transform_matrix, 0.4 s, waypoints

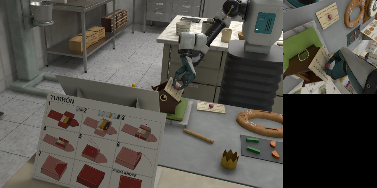R 518 -370 157, 61 -44 -65, 1 84 -55, 7, tips 15 31 124, 16 61 125, 6 45 63, -10 43 56, -22 42 51. Base. Camera 1727 -213 730, -86 -23 -46, -29 96 5
matrix: -0.789 0.014 0.615 0.518 -0.328 0.836 -0.441 -0.370 -0.520 -0.549 -0.654 0.157; gripper: 0.007; thumb: 0.015 0.031 0.124; index: 0.016 0.061 0.125; middle: 0.006 0.045 0.063; ring: -0.010 0.043 0.056; little: -0.022 0.042 0.051
base: 0.000 0.000 0.000

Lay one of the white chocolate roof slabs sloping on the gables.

matrix: -0.788 0.015 0.615 0.517 -0.329 0.835 -0.441 -0.370 -0.520 -0.550 -0.654 0.147; gripper: 0.000; thumb: 0.017 0.049 0.118; index: 0.019 0.043 0.118; little: -0.021 0.041 0.051
